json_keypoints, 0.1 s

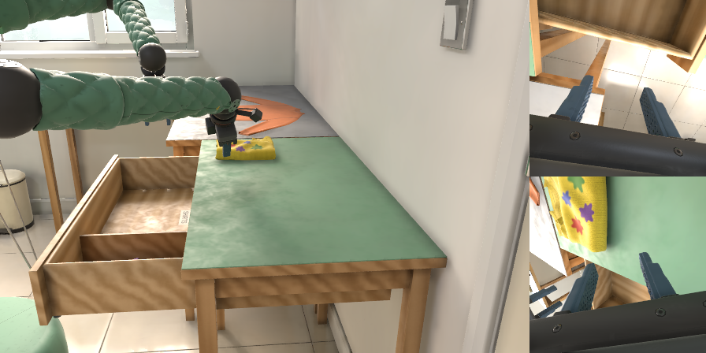R 832 -40 864, -2 65 -76, 21 -74 -64, 53. L 610 246 860, 0 0 -100, -100 -1 0, 60. Base. Camera 856 -1258 1220, 7 93 -35, 100 -7 0
{"right": {"points": [834.4, -118.5, 954.6, 824.9, -13.3, 887.0, 839.8, -67.2, 840.3]}, "left": {"points": [610.0, 245.5, 980.3, 570.3, 245.3, 860.3, 650.0, 246.0, 860.4]}, "base": [0.0, 0.0, 0.000]}

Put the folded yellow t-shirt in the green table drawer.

{"right": {"points": [862.2, -99.4, 943.9, 856.0, 10.8, 883.4, 865.8, -43.3, 831.3]}, "base": [0.0, 0.1, 0.000]}
